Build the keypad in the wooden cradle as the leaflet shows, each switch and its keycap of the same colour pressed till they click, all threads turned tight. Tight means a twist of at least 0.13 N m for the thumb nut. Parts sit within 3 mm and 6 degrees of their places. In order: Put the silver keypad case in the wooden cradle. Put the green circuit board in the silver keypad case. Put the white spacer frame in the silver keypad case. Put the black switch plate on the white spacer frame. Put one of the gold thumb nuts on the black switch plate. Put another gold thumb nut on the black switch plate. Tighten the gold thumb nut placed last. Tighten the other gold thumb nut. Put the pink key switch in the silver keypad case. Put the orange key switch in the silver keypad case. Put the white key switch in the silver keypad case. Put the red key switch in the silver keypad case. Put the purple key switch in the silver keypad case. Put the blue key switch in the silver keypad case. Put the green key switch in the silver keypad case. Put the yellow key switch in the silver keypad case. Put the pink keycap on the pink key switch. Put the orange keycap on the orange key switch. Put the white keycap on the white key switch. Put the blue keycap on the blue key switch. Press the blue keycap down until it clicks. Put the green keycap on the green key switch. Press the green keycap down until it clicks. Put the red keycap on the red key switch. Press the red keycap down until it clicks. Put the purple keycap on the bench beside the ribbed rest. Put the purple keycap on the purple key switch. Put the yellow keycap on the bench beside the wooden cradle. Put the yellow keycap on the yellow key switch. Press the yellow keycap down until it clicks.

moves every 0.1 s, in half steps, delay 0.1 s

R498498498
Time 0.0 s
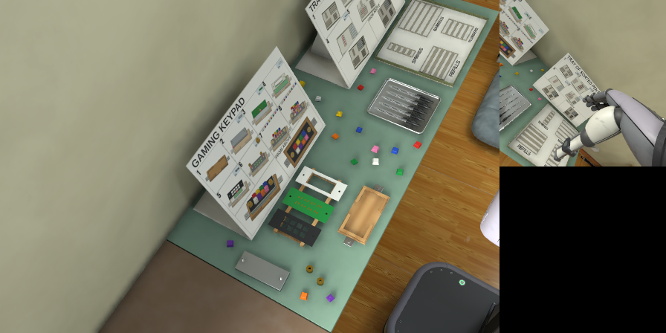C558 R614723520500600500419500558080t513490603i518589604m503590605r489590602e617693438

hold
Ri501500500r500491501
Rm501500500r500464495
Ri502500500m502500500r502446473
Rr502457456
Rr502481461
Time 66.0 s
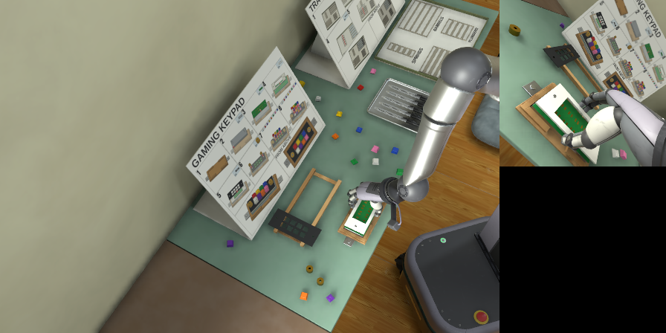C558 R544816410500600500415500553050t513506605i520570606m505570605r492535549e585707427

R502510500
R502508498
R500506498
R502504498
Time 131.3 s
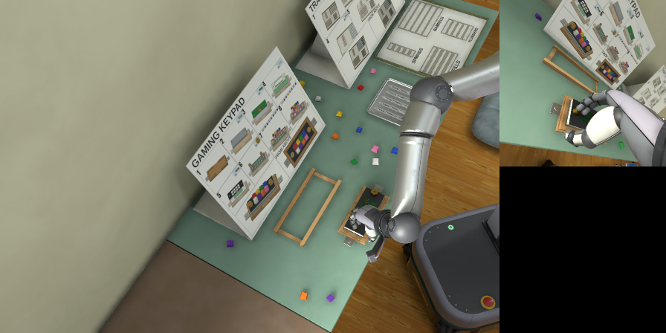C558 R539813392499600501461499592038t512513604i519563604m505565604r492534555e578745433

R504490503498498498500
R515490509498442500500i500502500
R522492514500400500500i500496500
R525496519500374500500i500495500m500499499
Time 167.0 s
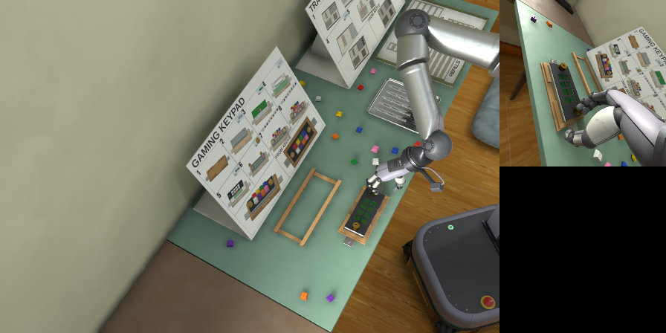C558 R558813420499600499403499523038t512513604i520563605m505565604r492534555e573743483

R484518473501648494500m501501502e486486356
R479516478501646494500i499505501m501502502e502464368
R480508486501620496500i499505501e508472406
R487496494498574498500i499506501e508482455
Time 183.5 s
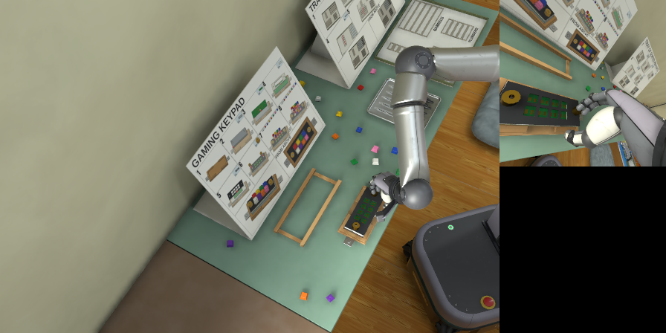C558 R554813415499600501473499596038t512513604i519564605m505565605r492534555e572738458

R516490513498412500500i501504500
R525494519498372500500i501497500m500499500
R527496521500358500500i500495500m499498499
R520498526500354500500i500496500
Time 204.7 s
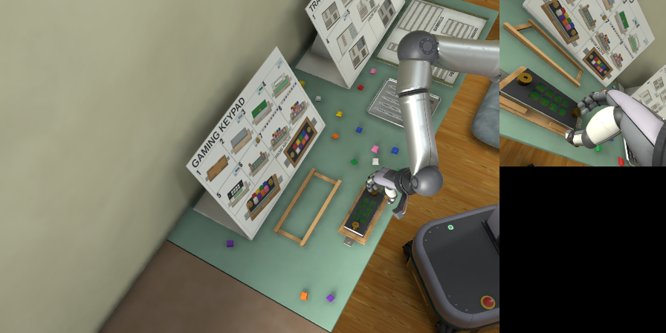C558 R556812419500600500419500559040t512513604i520567606m505565606r492534555e574730469

R513498529500354498500
R507498530500354500500
R501498529500356500500e558500646
R495500528500360500500
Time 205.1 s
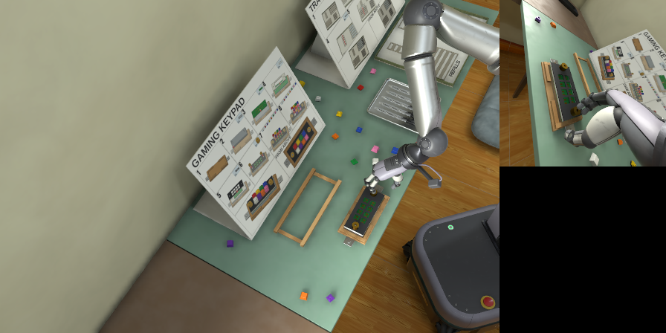C558 R557812423501600500401501485040t512513604i520566605m505566605r492534555e579726487

R488500522500368500500
R487496514498406502500
R489494504
hold
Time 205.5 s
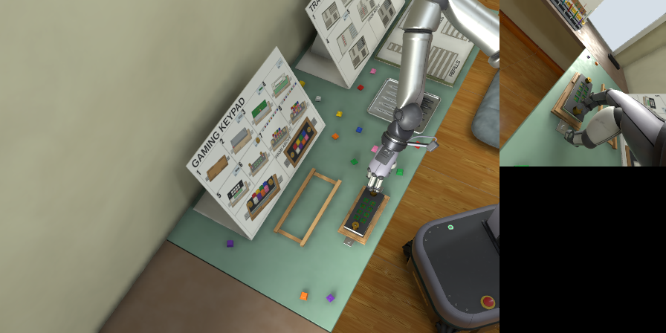C558 R556812427500600500437500423040t512513604i520566605m505566605r492534555e588721501

R498498500500498500500
R500500500
hold
hold
R502506498
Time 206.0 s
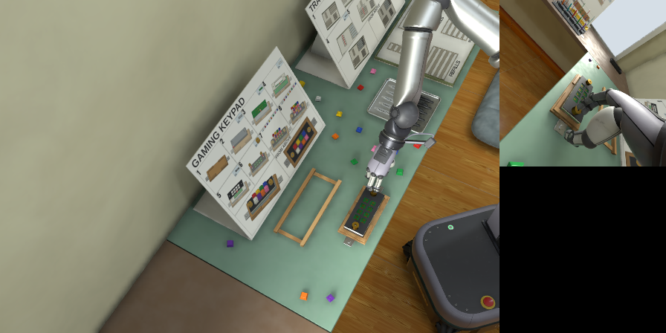C558 R555812428500600500437500422040t512513604i520566605m505566605r492534555e589721500

R502514500
R502518500
R502518502
R503522505
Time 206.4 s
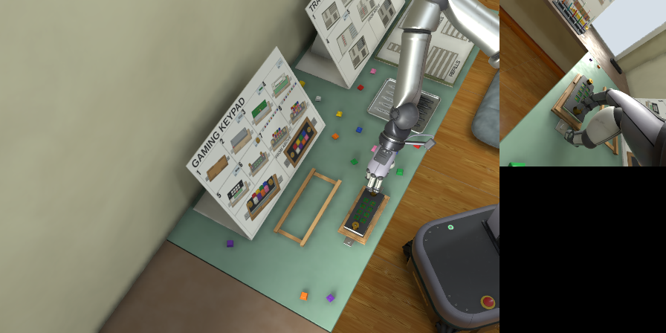C558 R555814428499600499437499422039t512513604i520565605m505565605r492534555e588723502

R503524505
R501526504
Rm500501501
hold
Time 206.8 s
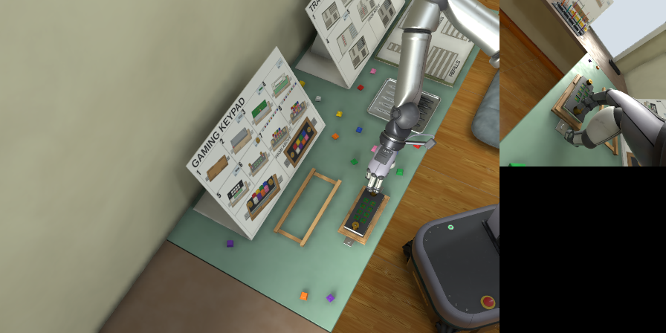C558 R555814428498600498438497422039t512513604i520566605m505565604r492534555e588725503

hold
R503532507
R503540507507504495500i500500501
R507540505507516495500m500502502
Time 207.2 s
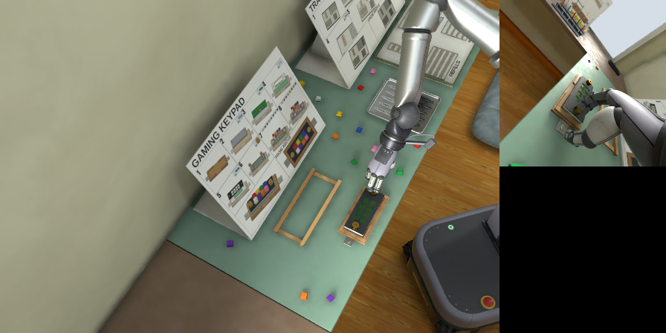C558 R555814428497600497437496422039t512513604i520566605m505565604r492534555e588726504

R510540502507532493500
R511540498508544491500i500500502
R511540496508550491500e472542487
R511540496508550491500
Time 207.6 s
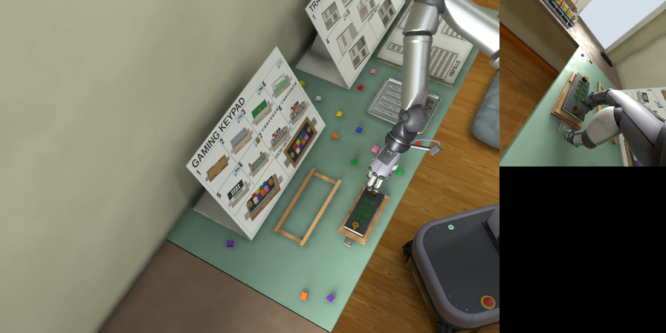C558 R556814427496600496422495438039t512513604i520564605m505567605r492534555e587732506

R511540494508550489500m500500502
R511540494506550489500i500503501
R512540492506550489500m500499502
R510540491506550489500i500505501m500498502
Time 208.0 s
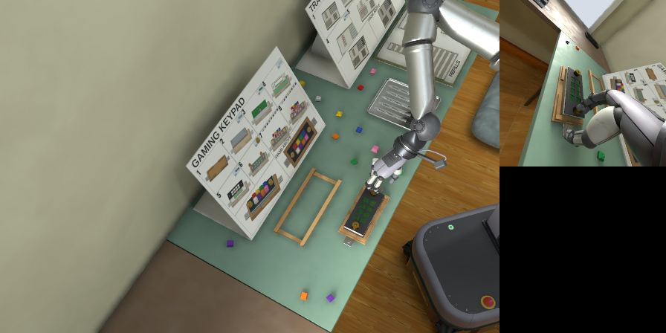C558 R558814425495600497407494463039t512513604i520562605m505568605r492534555e582734501

R510540491506550487500i500506501m500497502
R508540491506550487500i500507501
R508540491504550487500m500496502e468522438
R508540489504550487500i501509501m500495502e470526440
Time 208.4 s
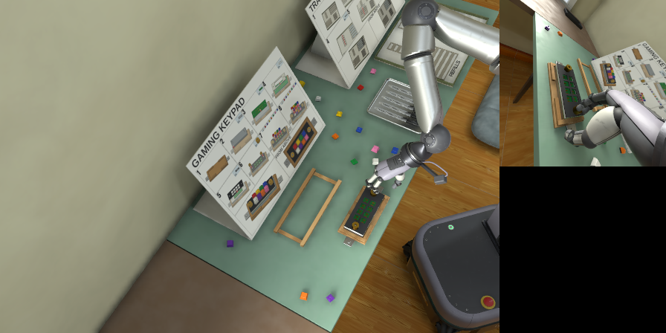C558 R558814423494600498401494489039t512513604i519562605m505569605r492534555e579734494

R506540491502546486500m500494502
R505540493502532486500i501510501m500493502
Ri501511501
R506540501502506486500i502512501m500492502
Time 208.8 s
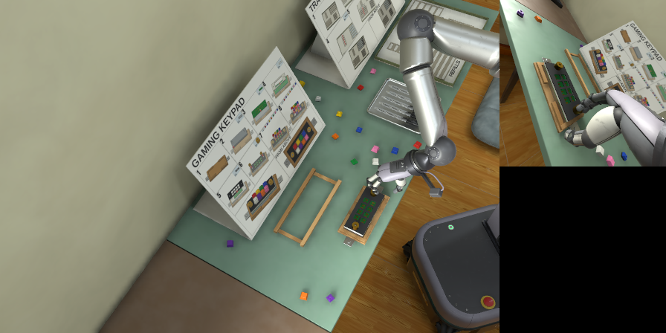C558 R558814422494600499401494513040t512513604i519562605m506570605r492534555e575735485

Rm500491502
Ri502513501m499490501
R504538501i502514501m499489501
R500526500m499488501
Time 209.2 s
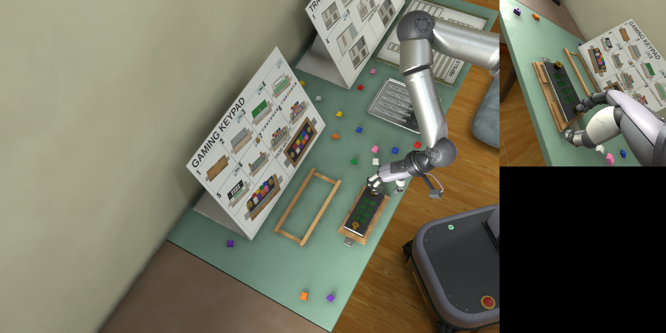C558 R558814421494600499401494514040t512513604i520562605m506570605r492534555e575735484

R498510500i502515501
R496500499i502515500m499487501
R498490500500494490500i500503499m499489500
R503490509499462494500i499492499
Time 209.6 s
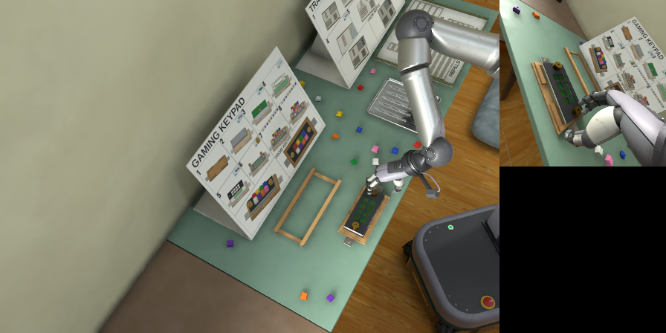C558 R557813421499600500401499513043t512513604i521576606m505562607r492534555e575734485

R501494516501426496500i499490500
R498496522500400498500i499492500m501505499e548502610
R496498524500390498500m501508499e557506607
R492500521500386500500m501508500
